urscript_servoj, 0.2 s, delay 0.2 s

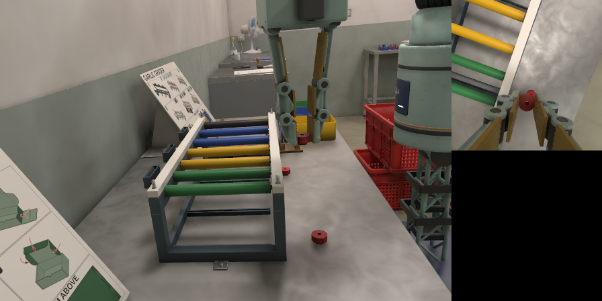R joints -54 49 85 0 46 -48, 547 723 204, 0 0 -100, -98 -21 0, 25. Torso joints 235. Base. Camera 599 1302 372, 13 -94 -32, -99 -10 -9
servoj([-0.9505, 0.8546, 1.4823, -0.0010, 0.8082, -0.8319])
rq_move(219)
set_torso([0.235])
set_base([0.000, 0.000, 0.0000])

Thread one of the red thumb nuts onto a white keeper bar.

servoj([-0.9525, 0.8729, 1.4279, -0.0006, 0.8405, -1.3553])
rq_move(254)
set_base([0.000, 0.000, 0.0001])
